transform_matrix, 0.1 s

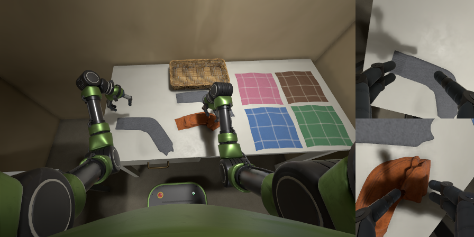R 519 -225 871, -24 -23 -94, -68 -65 33, 47, tips 0 -32 146, 12 31 146, -12 31 147. L 583 280 927, 0 0 -100, 25 -97 0, 65, tips 0 42 146, 12 -40 147, -12 -40 147. Base. Head -3 62. Camera 99 -3 1663, 47 -2 -88, -5 -100 0
right matrix: 0.690 -0.684 -0.236 0.519 -0.723 -0.652 -0.228 -0.225 0.002 0.328 -0.945 0.871; gripper: 0.047; thumb: 0.000 -0.032 0.146; index: 0.012 0.031 0.146; middle: -0.012 0.031 0.147
left matrix: 0.968 0.251 0.002 0.583 0.251 -0.968 -0.004 0.280 0.001 0.004 -1.000 0.927; gripper: 0.065; thumb: 0.000 0.042 0.146; index: 0.012 -0.040 0.147; middle: -0.012 -0.040 0.147
base: 0.000 0.000 0.000
head: -0.052 1.082

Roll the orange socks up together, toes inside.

right matrix: 0.684 -0.716 -0.141 0.509 -0.729 -0.671 -0.131 -0.232 -0.001 0.192 -0.981 0.880; gripper: 0.054; thumb: 0.000 -0.036 0.146; index: 0.012 0.035 0.146; middle: -0.012 0.035 0.147
left matrix: 0.968 0.251 0.002 0.583 0.251 -0.968 -0.003 0.280 0.001 0.004 -1.000 0.927; index: 0.012 -0.041 0.147; middle: -0.012 -0.041 0.147
